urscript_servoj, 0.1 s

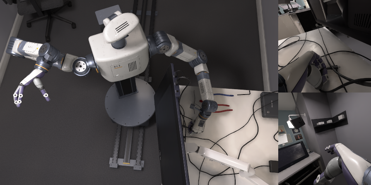R joints 67 125 1 139 79 -92 119, 284 -437 1352, 87 -15 -46, 3 -94 35, 96, tips 15 -12 123, 21 106 124, 4 106 125, -13 107 122, -28 104 102. L joints 8 45 -14 95 77 -61 -12, 490 268 729, -18 -38 -91, -90 43 0, 0, tips 18 -37 107, 19 -53 108, 6 -44 72, -10 -40 64, -21 -39 57. Torso joints 641. Base. Camera 808 -92 2354, -38 8 -92, 32 95 -5
servoj([1.1719, 2.1846, 0.0108, 2.4250, 1.3861, -1.5995, 2.0842]) # right
rq_move(0) # right
set_thumb([0.015, -0.012, 0.123]) # right
set_index([0.021, 0.106, 0.124]) # right
set_middle([0.004, 0.106, 0.125]) # right
set_ring([-0.013, 0.107, 0.122]) # right
set_little([-0.028, 0.104, 0.102]) # right
servoj([0.1391, 0.7789, -0.2377, 1.6628, 1.3441, -1.0593, -0.2067]) # left
rq_move(255) # left
set_thumb([0.018, -0.037, 0.107]) # left
set_index([0.019, -0.053, 0.108]) # left
set_middle([0.006, -0.044, 0.072]) # left
set_ring([-0.010, -0.040, 0.064]) # left
set_little([-0.021, -0.039, 0.057]) # left
set_torso([0.641])
set_base([0.000, 0.000, 0.0000])

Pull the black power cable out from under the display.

rq_move(254) # left
set_thumb([0.019, -0.049, 0.100]) # left
set_index([0.021, -0.042, 0.101]) # left
set_middle([0.006, -0.044, 0.069]) # left
set_ring([-0.010, -0.040, 0.061]) # left
set_little([-0.020, -0.040, 0.056]) # left
set_base([0.000, 0.000, 0.0003])
